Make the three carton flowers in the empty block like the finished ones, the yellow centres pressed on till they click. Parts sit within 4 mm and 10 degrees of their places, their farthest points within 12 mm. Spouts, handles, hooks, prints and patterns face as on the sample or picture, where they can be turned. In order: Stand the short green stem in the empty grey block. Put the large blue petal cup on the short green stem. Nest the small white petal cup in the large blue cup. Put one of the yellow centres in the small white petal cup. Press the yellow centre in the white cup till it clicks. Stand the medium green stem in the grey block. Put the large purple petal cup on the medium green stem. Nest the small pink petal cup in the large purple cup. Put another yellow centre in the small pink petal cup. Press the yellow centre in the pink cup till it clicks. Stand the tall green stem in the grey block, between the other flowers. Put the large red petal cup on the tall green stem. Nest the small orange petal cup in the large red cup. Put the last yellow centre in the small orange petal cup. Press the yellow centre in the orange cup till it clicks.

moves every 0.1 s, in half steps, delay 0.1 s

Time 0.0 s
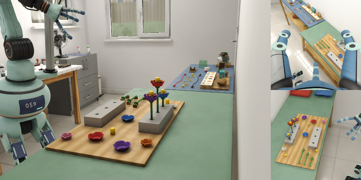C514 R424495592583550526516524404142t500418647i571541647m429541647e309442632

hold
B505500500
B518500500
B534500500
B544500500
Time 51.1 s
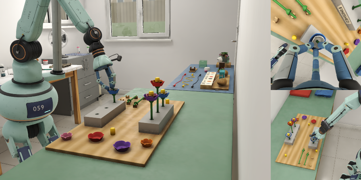C514 R469569544531591474478480405012t500485647i512507647m488507646e396443571

hold
R491478507499498496500t500494500i505503500m495503500
R486460512499498494500t500490500i509505500m491506500
R487466508499500494500
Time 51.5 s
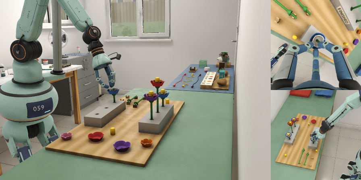C514 R468566545533591474479480404017t500483647i514508647m486508646e394442572

R492482501i506503500
R497492494502502498500t500498500
R500494484502504498500
R502498457507510493500
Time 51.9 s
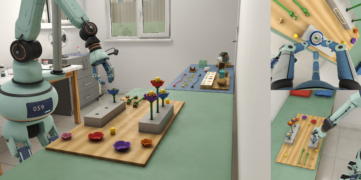C514 R466562544535590474477481405033t500475647i521512647m479513646e388439573

R504500429512516486500
R502506419512518482500
R503508425509518480500
R502506441506514483500
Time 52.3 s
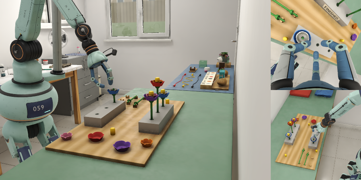C514 R467563530541588476465491407033t500475647i522512647m479513646e389440569

R502504455502510486500
R500504462499508490500
R500506462499510490500
R503510451494512489500
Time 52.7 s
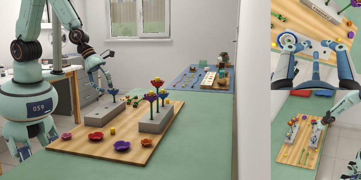C514 R468564520548584474457496410033t500475647i522512647m479513646e391442565

R503516437488514488500
R502522431480518489500
R504524431477518493500
R505528435476518499500
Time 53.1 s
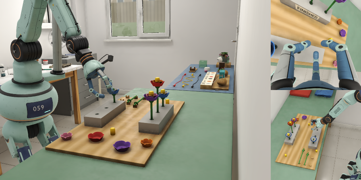C514 R469568507551576460446492416034t500475647i522512647m479513646e395446560

R507530438474518504500
R508532440473520510500
R510534442474520514500
R510536444478518513500
